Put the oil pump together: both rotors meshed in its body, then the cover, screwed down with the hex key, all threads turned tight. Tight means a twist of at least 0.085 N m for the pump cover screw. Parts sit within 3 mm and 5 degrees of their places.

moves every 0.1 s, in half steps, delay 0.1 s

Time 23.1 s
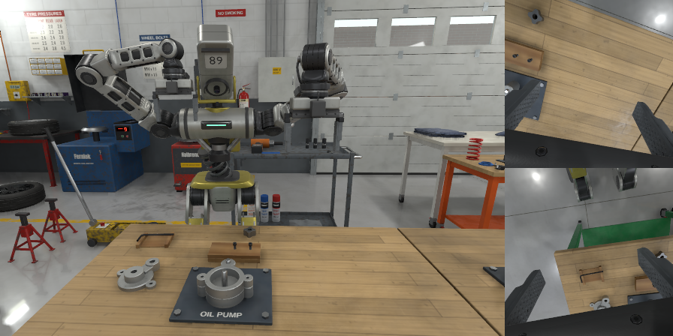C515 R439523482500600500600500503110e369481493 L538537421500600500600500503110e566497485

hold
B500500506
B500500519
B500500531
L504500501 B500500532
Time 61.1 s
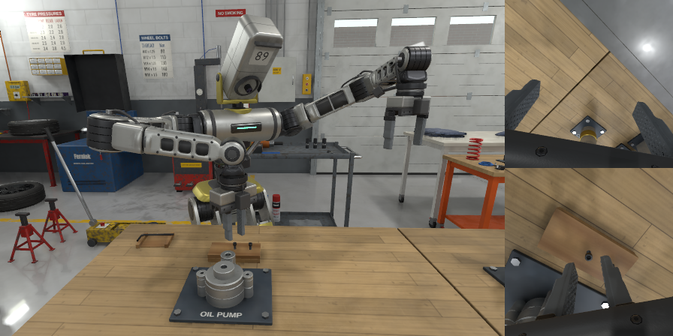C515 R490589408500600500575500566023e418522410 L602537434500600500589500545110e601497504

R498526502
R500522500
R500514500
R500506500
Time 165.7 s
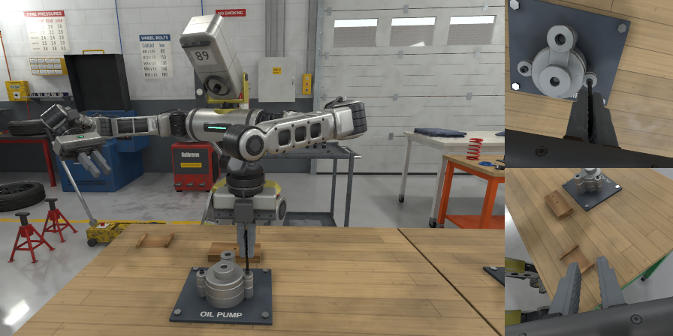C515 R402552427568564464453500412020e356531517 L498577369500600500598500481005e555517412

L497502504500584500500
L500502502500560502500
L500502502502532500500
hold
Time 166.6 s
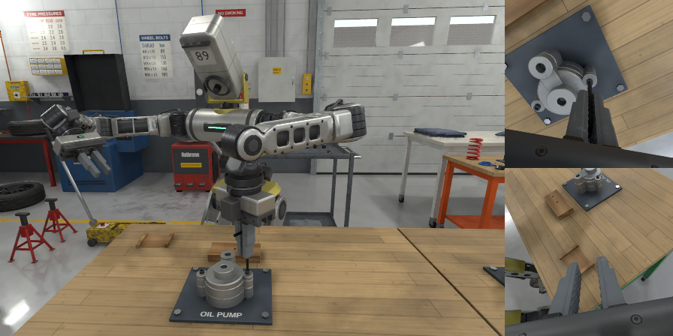C515 R402552427568564464453500412020e356532517 L497577369500600500572500431005e555518412

L502494500500454500500e500490502
L502498498500424502500
L503498496500404500500
L504500499500396500500
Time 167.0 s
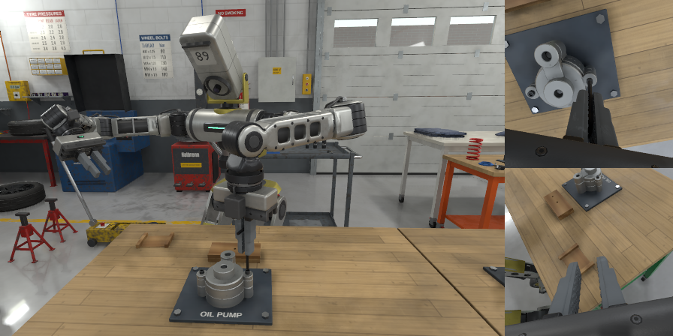C515 R402552427568564464453500412020e356532517 L498576369500600500591500459005e556517412

L502500500500392500500e502492502
L504500501500392500500
L502500500500392500500
L504500503500392500500
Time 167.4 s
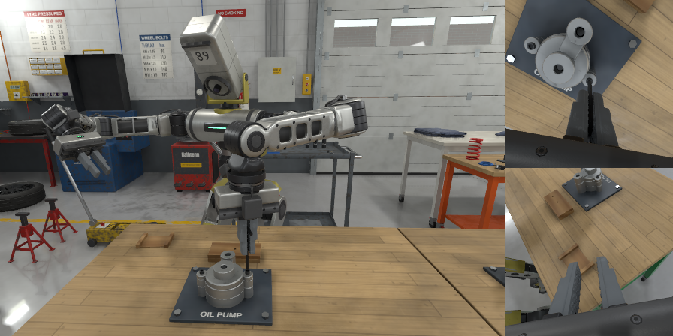C515 R402552427568564464453500412020e356532517 L498575369500600500593500538005e556516413

L504500503500392500500e504494503
L502500502500392500500
L499500504500392500500
L499500504500394500500e500490502
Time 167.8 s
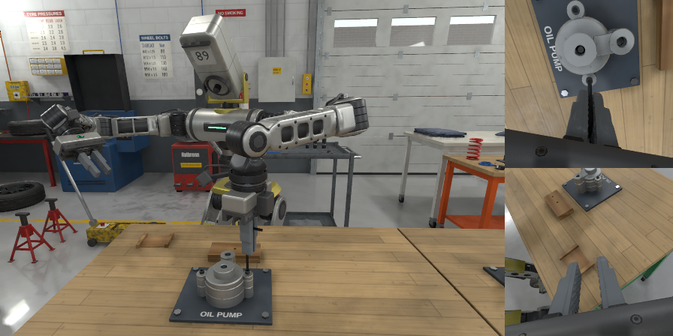C515 R402552427568564464453500412020e356531517 L499576369500600500535500593005e556515413

L502500502500394500500
L499500504500392500500
L497500504500392500500
L497500504500392500500
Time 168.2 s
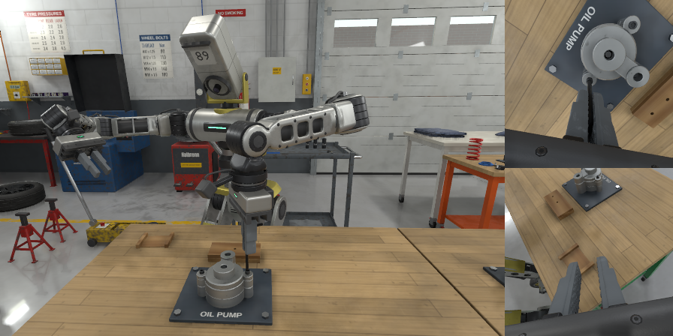C515 R402552427568564464453500412020e356532517 L499576370500600500456500590005e557514413

L497500504500392500500e496488501
L498500502500392500500
L496498499500392500500
L496500499502392500500
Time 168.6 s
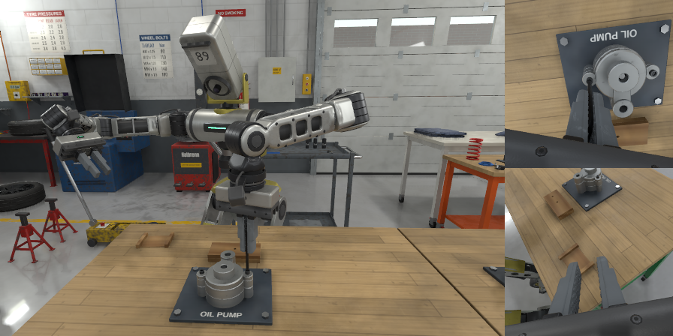C515 R402552427568564464453500412020e356532517 L498576371500600500404500530005e556512414

L496500499500392500500
L496500499500392500500e494486501
L496500499500394500500
L498498498500394500500
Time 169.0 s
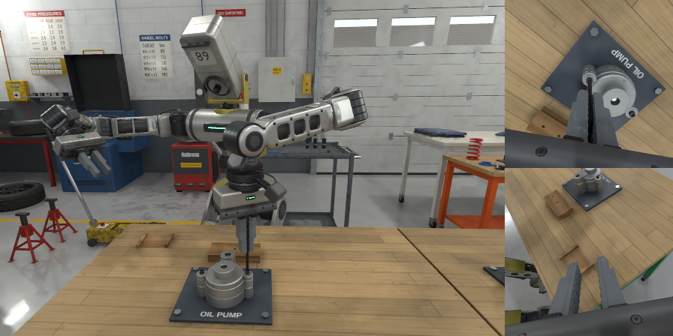C515 R402552427568564464453500412020e356532517 L498576371500600500409500459005e555510414

L499500496500396500500
L498500498502414500500
L500500498502438500500
L500500498500468500500
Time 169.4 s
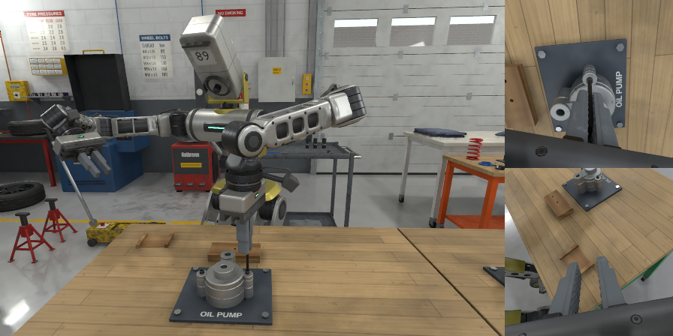C515 R402552427568564464453500412020e356532517 L497576370500600500470500405005e554509413

L500500500500490500500
hold
hold
L500502500
L498506500
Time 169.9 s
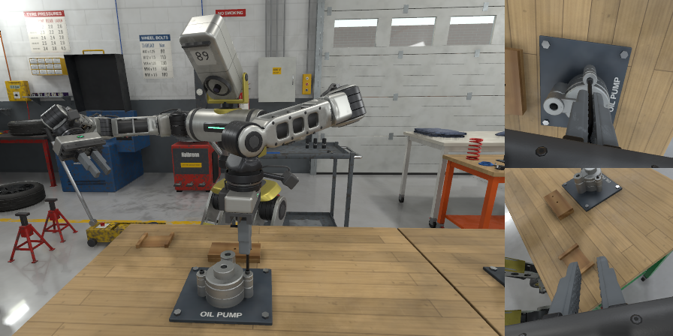C515 R402552427568564464453500412020e356532517 L497576370500600500484500401005e554509413

L498508500
L500506500
L500504500500504500500
L500502500500512500500
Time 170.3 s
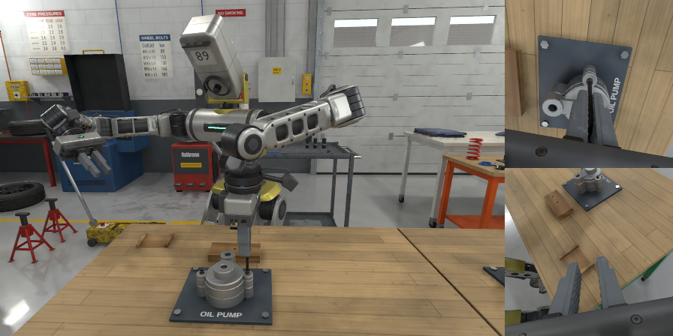C515 R402552427568564464453500412020e356532517 L497577370500600500484500401005e553509413

L500500502500530500500e502496502
L502500502500550500500
L502500502500574500500
L502500502500594500500
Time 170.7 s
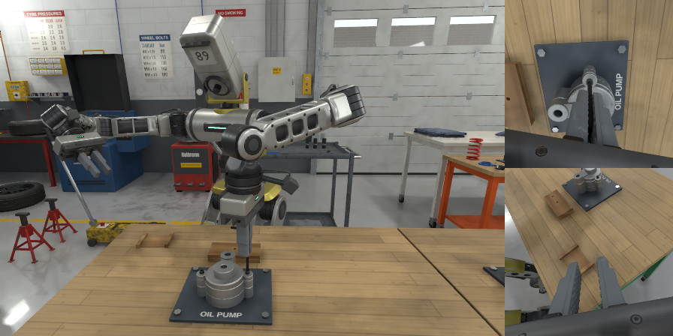C515 R402552427568564464453500412020e356532517 L497577370500600500462500407005e554509413

L502500502500604500500
L504500503500606500500e506504501
L504500501500606500500
L504500501500608500500
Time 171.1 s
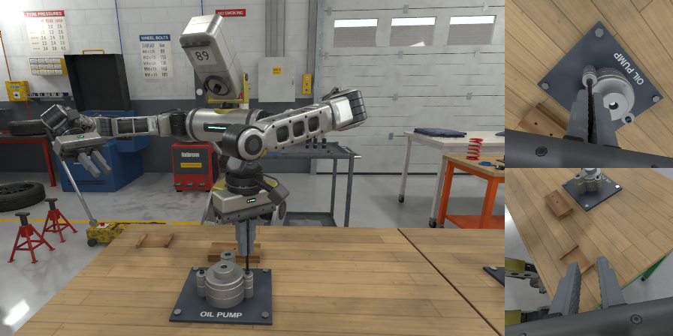C515 R402552427568564464453500412020e356531517 L497577371500600500414500449005e555511413

L504500501500608500500
L504500499500606500500
L502500498500606500500e502504500
L502500498500606500500
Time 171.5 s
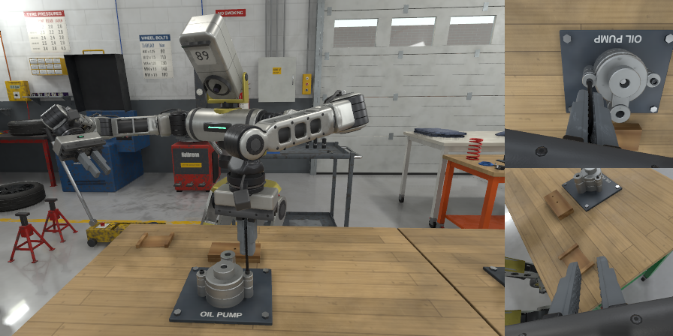C515 R402552427568564464453500412020e356531517 L498577371500600500407500538005e556513413

L503500496500608500500
L503500496500608502500e504504501
L501500496500606502500
L499500496500606500500
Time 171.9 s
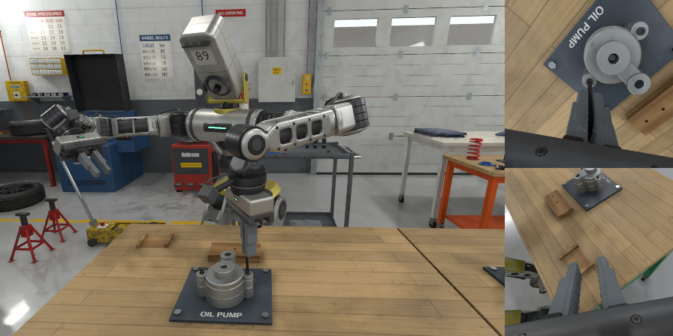C515 R402552427568564464453500412020e356532517 L499577370500600500464500593005e557514413

L499500496500606500500
L498500498500608500500
L498500498500608502500e500500500
L496500497500606500500
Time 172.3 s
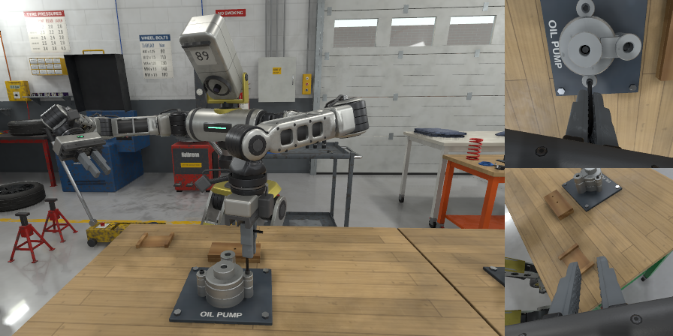C515 R402552427568564464453500412020e356532517 L499577369500600500543500590005e556516413

L496500497500606500500
L496500499500608500500
L496502499500606500500
L496502499500606500500e494500497
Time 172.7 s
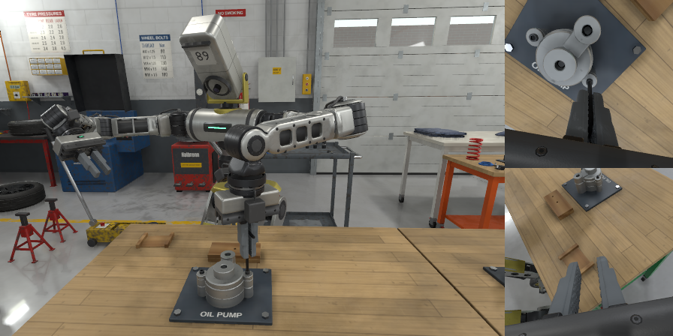C515 R402552427568564464453500412020e356532517 L498577369500600500595500531005e556517412

L496502501502608500500
L496502501500604500500
L498500502500584500500
L498500502500560500500
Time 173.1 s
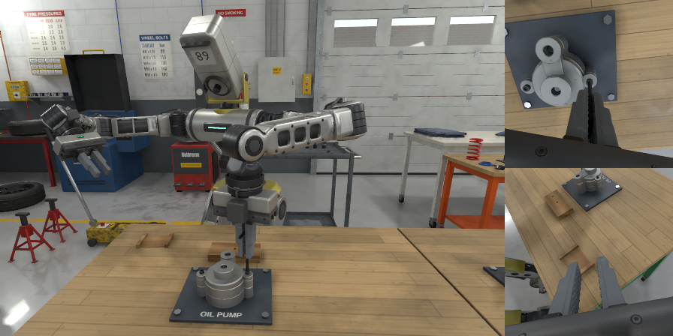C515 R402552427568564464453500412020e356532517 L498577369500600500589500454005e555517412

L500500502500532500500
hold
hold
L500494500
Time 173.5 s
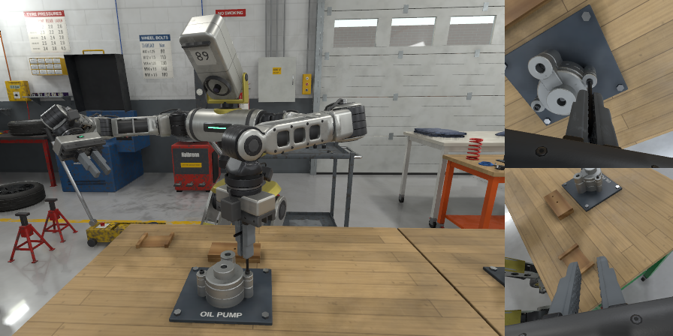C515 R402552427568564464453500412020e356532517 L497577369500600500572500431005e555518412

L500488500502496500500
L500490500500478500500
L502496498500454500500
L502500498500426500500e502492502
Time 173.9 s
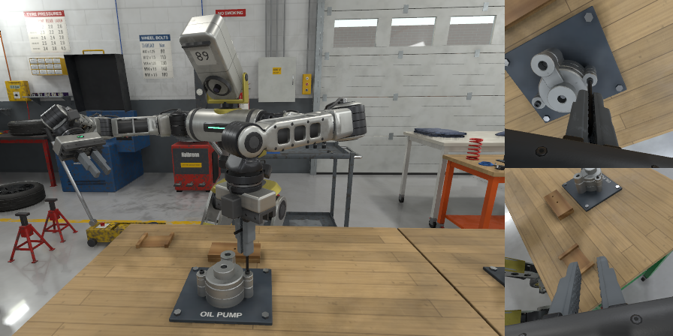C515 R402552427568564464453500412020e356532517 L497576369500600500577500436005e555518412

L502500498500402500500
L504500499500394500500
L504500501500392500500
L504500501500392500500e505492505
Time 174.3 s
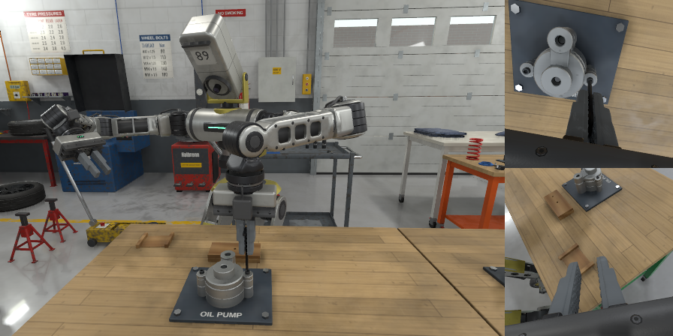C515 R402552427568564464453500412020e356531517 L498576369500600500600500498005e556517412

L504500503500394500500
L502500502500394500500
L502500502500392500500
L502500502500392500500e500490502
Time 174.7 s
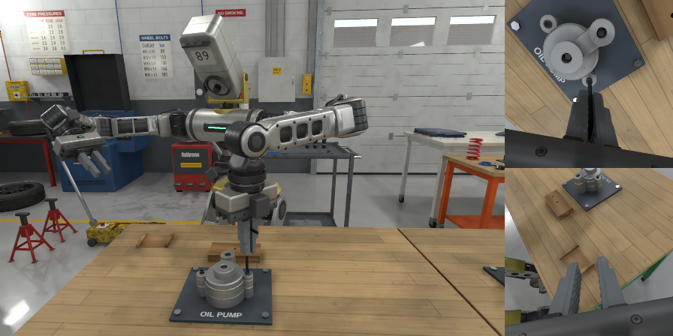C515 R402552427568564464453500412020e356532517 L499576369500600500577500564005e556516413

L501500504500392500500
L499498504500392500500
L499500504500392500500
L499500504500392500500
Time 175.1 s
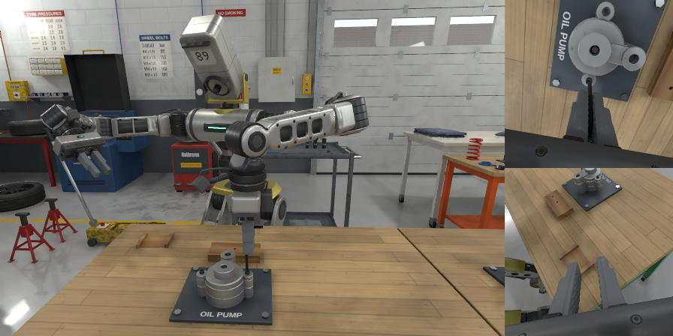C515 R402552427568564464453500412020e356532517 L499576370500600500496500600005e556514413

L499500504500392500500e498488502
L498500502500392500500
L496500501500392500500
L498500502500392500500
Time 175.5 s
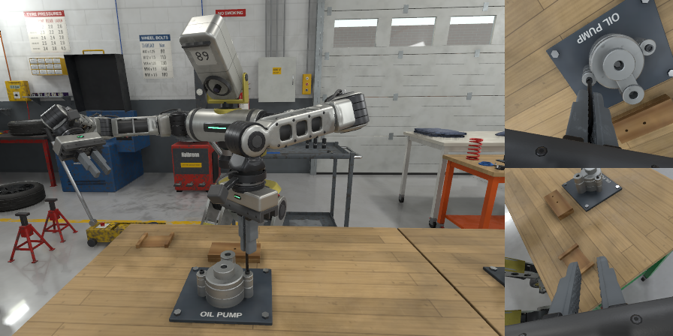C515 R402552427568564464453500412020e356532517 L499576371500600500424500565005e556512413

L498500502500394500500
L496500501500394500500e496488501
L496500499500392500500
L496498497500392500500
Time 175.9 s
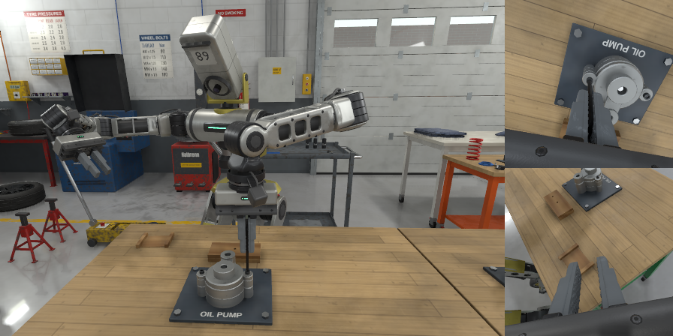C515 R402552427568564464453500412020e356532517 L498576371500600500401500489005e555511414

L496500497500392500500
L496500497500392500500e492488501
L498500498500396500500
L500500498500416500500
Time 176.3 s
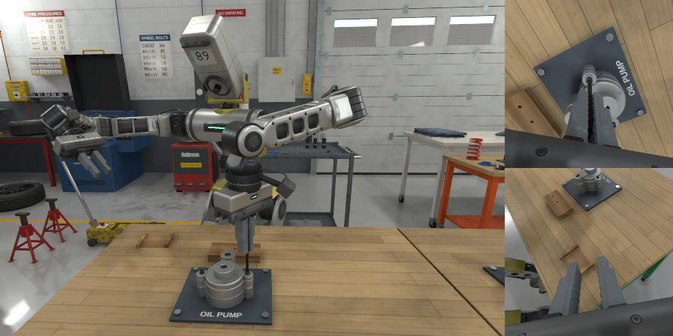C515 R402552427568564464453500412020e356532517 L497576370500600500440500420005e554509414

L500500498502440500500
L498500498500466500500
hold
hold
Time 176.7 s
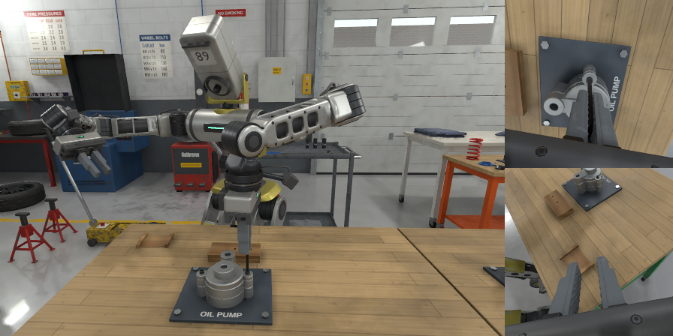C515 R402552427568564464453500412020e356532517 L497576370500600500484500401005e553508414

hold
L502502500
L502506500
L500508500
L500506500
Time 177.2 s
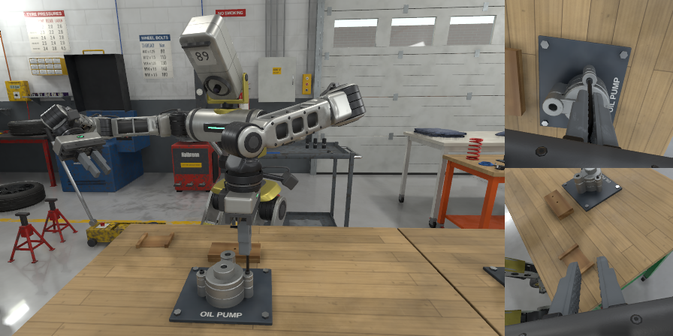C515 R402552427568564464453500412020e356532517 L497576370500600500484500401005e553509414

L500504500500504500500
L500502500500512500500
L500500502500530500500
L502500502500550500500
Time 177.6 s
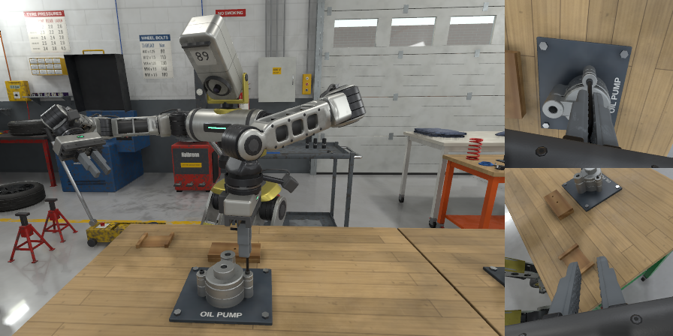C515 R402552427568564464453500412020e356532517 L497577370500600500480500402005e553509413

L502500502500574500500
L502500502500594500500e502500500
L504500503500604500500
L504500503500606500500
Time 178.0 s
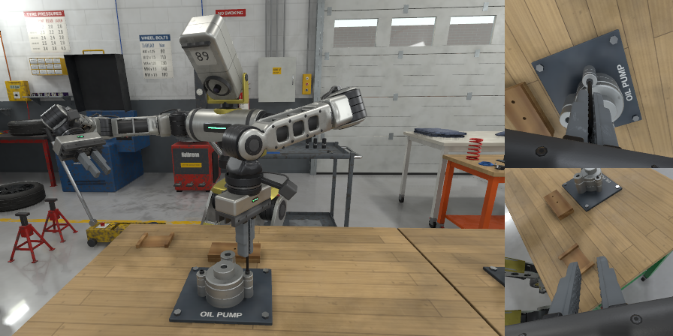C515 R402552427568564464453500412020e356532517 L497577371500600500433500426005e554510413

L504500501500608500500
L504500501500608500500
L504500501500606500500
L504500501500606500500e502502500
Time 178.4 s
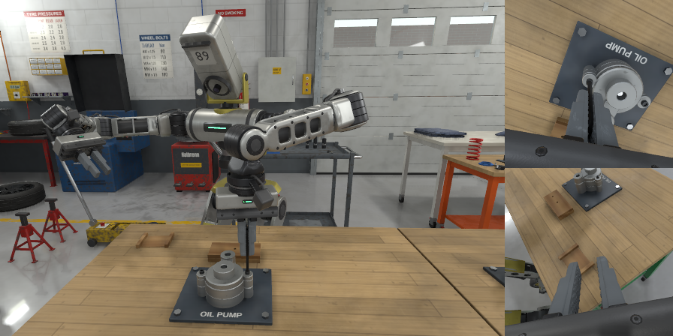C515 R402552427568564464453500412020e356532517 L498577371500600500400500498005e556512413

L502500498500606500500
L502500498500608500500
L502500498500608500500
L502500498500606500500
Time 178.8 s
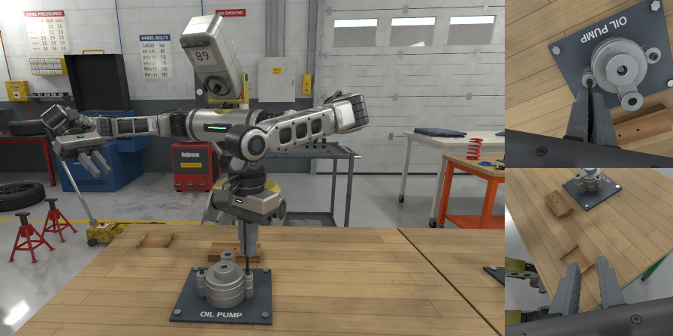C515 R402552427568564464453500412020e356532517 L499577371500600500430500571005e556513413

L501500496500606500500e500502500
L501500496500606500500
L498500498500606500500
L498500498500608500500
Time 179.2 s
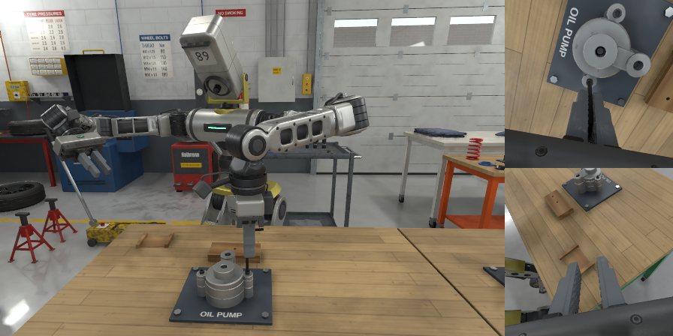C515 R402552427568564464453500412020e356532517 L499577370500600500503500600005e556515413

L498500498502608500500e500502500
L498500498502606500500
L496500497502606500500
L496500499500608500500
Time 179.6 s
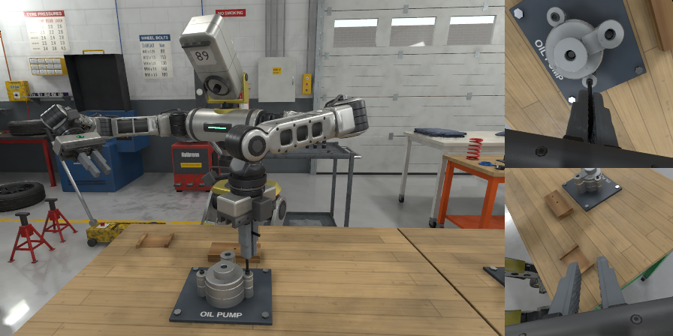C515 R402552427568564464453500412020e356532517 L499577369500600500574500567005e556516413

L496500499500608500500e498500500
L496500501500606500500
L496500501500606500500
L498500502502604500500
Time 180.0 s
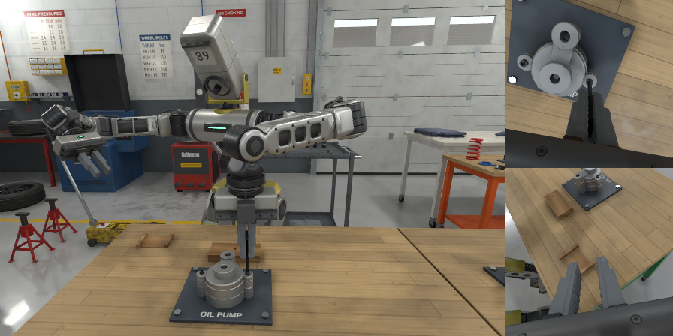C515 R402552427568564464453500412020e356532517 L498577369500600500600500492005e555517412

L498500502502584500500
L500500502500560500500
L500500502500532500500
hold
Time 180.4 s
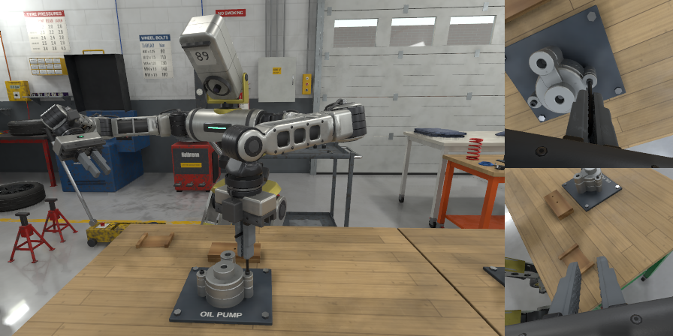C515 R402552427568564464453500412020e356532517 L497577369500600500575500434005e555518412

hold
L500494500500500500500
L500488500500498500500
L502490500500478500500e496488499
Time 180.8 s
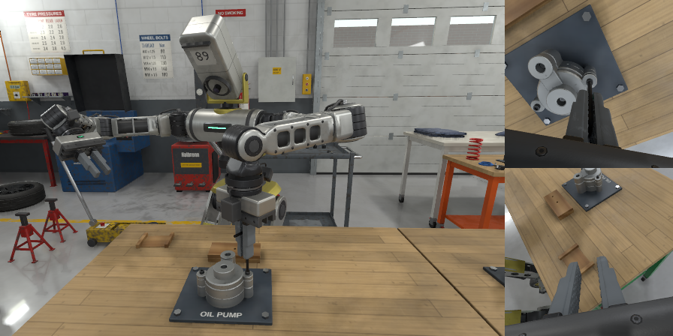C515 R402552427568564464453500412020e356532517 L497577369500600500572500431005e555518412

L502496500500452500500
L502500498500424500500
L502500498500404500500
L504500499500396500500
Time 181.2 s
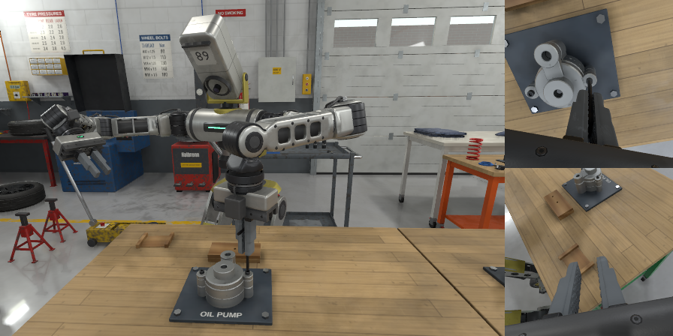C515 R402552427568564464453500412020e356532517 L498576369500600500591500459005e556517412

L504500501500392500500e502492502
L504500501500392500500
L502500500500392500500
L502500502500392500500
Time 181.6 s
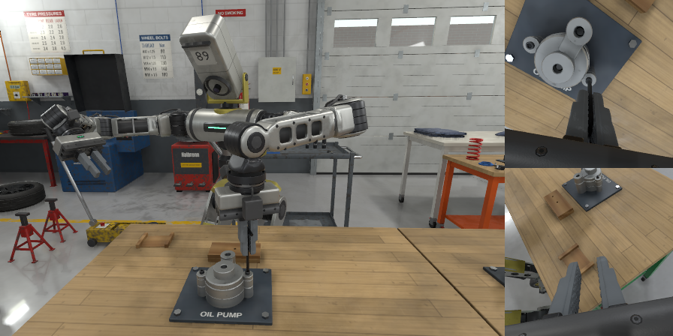C515 R402552427568564464453500412020e356532517 L499576369500600500593500538005e556516413

L504500503500392500500e502492502
L504500503500394500500
L501500504500394500500
L499500504500392500500
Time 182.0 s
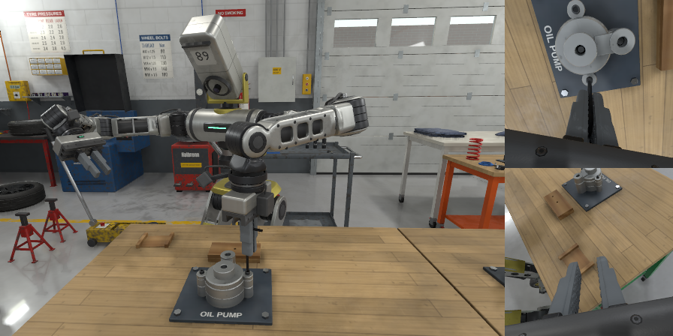C515 R402552427568564464453500412020e356532517 L499576369500600500536500593005e556515413

L499500504500392500500e500490502
L499500504500392500500
L497498504500392500500
L498500502500392500500
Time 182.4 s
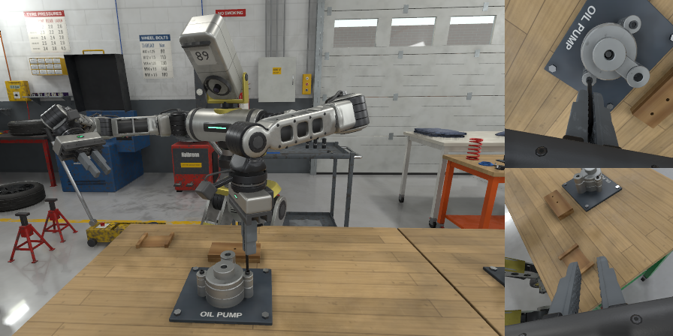C515 R402552427568564464453500412020e356531517 L499576370500600500456500590005e556513413

L498500502500392500500
L496500501500392500500e496488501
L496500501500392500500
L496498501500392500500
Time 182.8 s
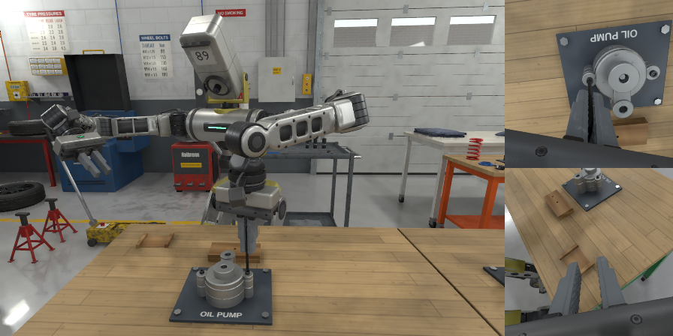C515 R402552427568564464453500412020e356532517 L498576371500600500404500529005e556512413

L498500500500394500500
L496500497500394500500e494488501
L496500497500392500500
L496500497500392500500
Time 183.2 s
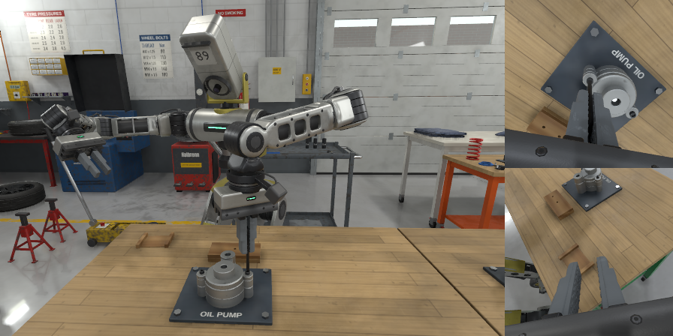C515 R402552427568564464453500412020e356532517 L498576371500600500413500450005e555510414

L498500498502396500500
L498498498502414500500
L500498498500438500500
L500500500500468500500
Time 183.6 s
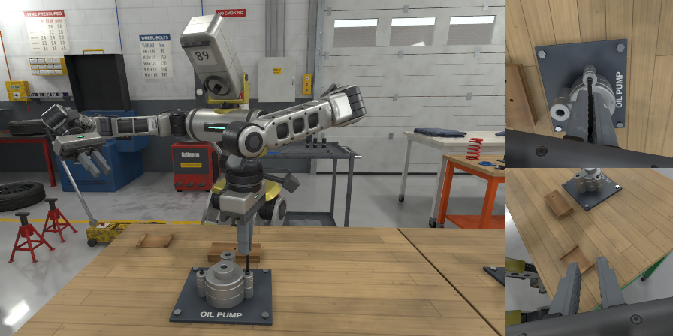C515 R402552427568564464453500412020e356532517 L497576370499600500470500404005e554509413

L500502500500490500500
hold
L500500500
hold
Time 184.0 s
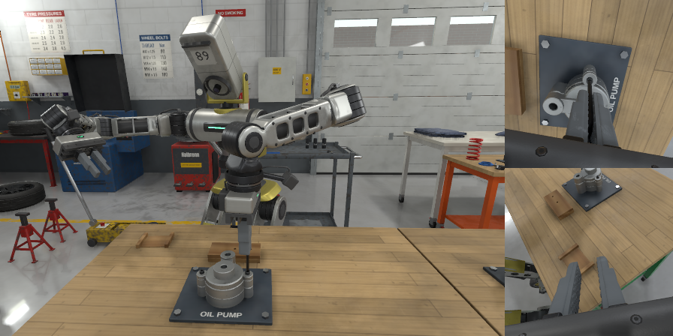C515 R402552427568564464453500412020e356532517 L497576370499600500485500401005e554509413

L500502500
L500506500
L500508500
L500508500
L500504500500504500500
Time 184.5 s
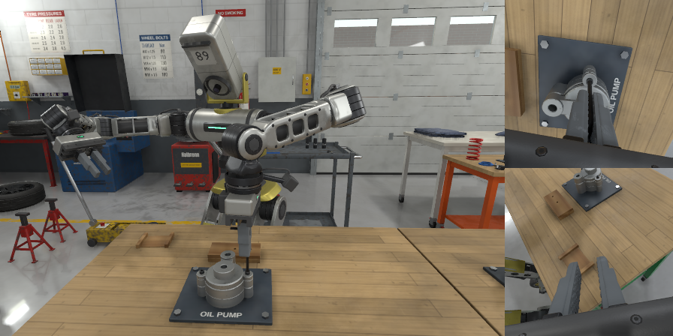C515 R402552427568564464453500412020e356532517 L497577370499600500485500401005e554509413

L500502500500512500500e496496499
L500500500500530500500
L502500502500550500500
L502500502500574500500
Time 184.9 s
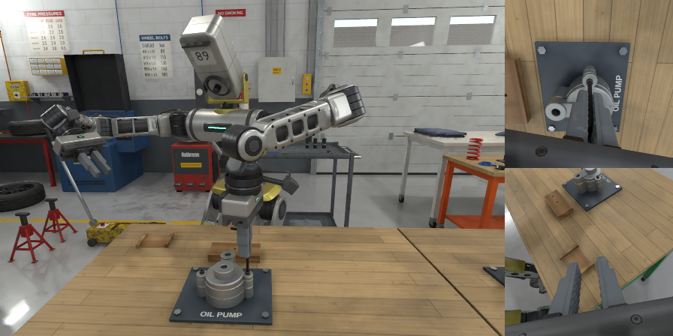C515 R402552427568564464453500412020e356532517 L497577370500600500468500405005e553509413

L502500502500590500500
L502500502500574500500
L502500500500550500500
L502500500500538500500
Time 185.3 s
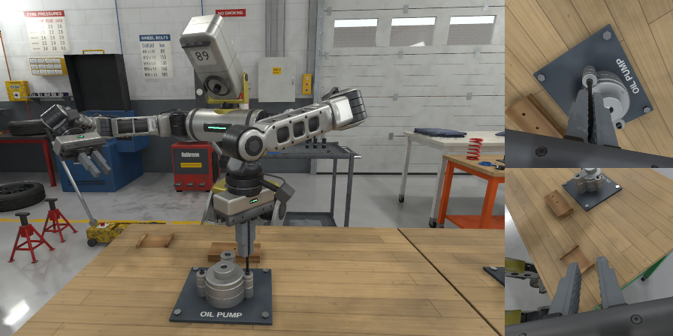C515 R402552427568564464453500412020e356532517 L497577371500600500423500437005e555511413

L502500500500536500500e498496500
L502500500500534500500
L502500500498540500500
L502500500498566500500
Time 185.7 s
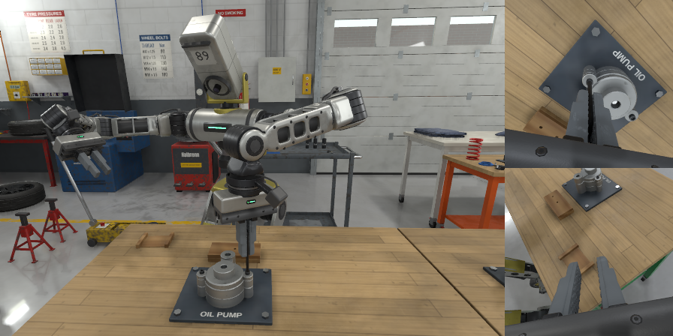C515 R402552427568564464453500412020e356532517 L498577371500600501408500460005e555511413

L502500500500586500500
L502500500500574500500
L502500500500550500500
L500500500500538500500
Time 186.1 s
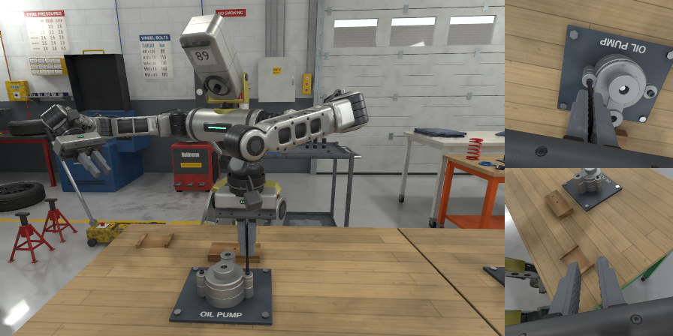C515 R402552427568564464453500412020e356532517 L498577371500600500401500513005e556512413

L500500500500534500500
L500500500500534500500
L500500500500540500500e502496502
L502500498500566500500
